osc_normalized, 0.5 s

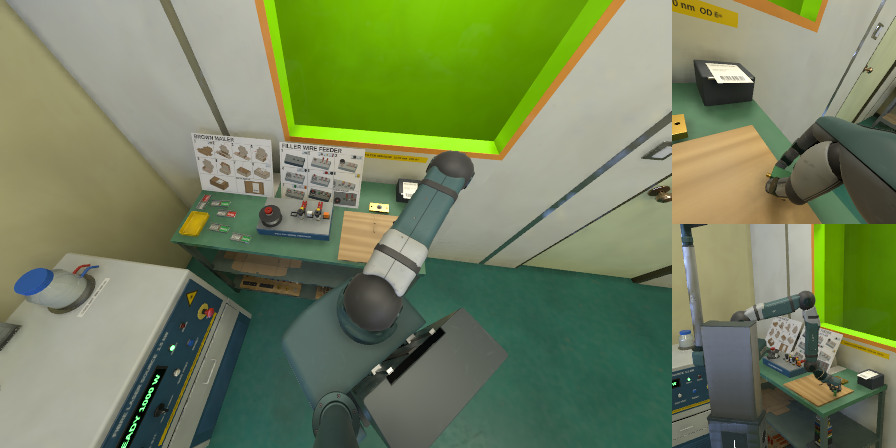R 256 -460 894, 41 -7 -91, -17 -99 0, 5, tips 15 32 125, 16 60 126, 6 44 74. Base. Head -35 56. Camera -2 132 1797, 46 -32 -83, -57 -82 0

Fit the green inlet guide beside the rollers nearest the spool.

[0.044, 0.036, 0.148, 0.000, 0.000, 0.012, 1.00, 0.006, 0.040, -0.010, 0.008, -0.032, -0.010, 0.002, 0.003, -0.030, 0.000, 0.000, 0.000, 0.000, 0.000]
